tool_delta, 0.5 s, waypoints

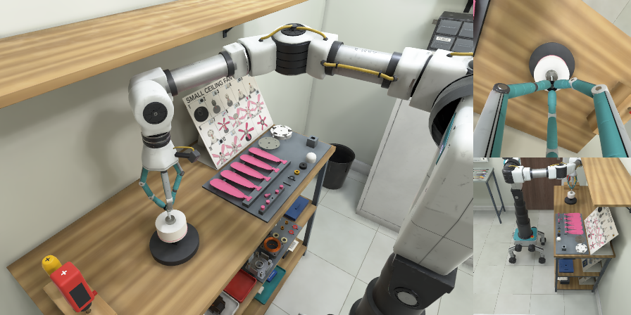R -183 570 532, -4 100 0, -59 -2 -80, 8, tips 0 -9 199, 8 5 200, -11 6 200. Base. Camera 1544, 0 61 79, 100 0 0

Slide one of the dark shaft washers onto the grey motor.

R500501514500500500492t500506498i492494496m509495496 B500500500
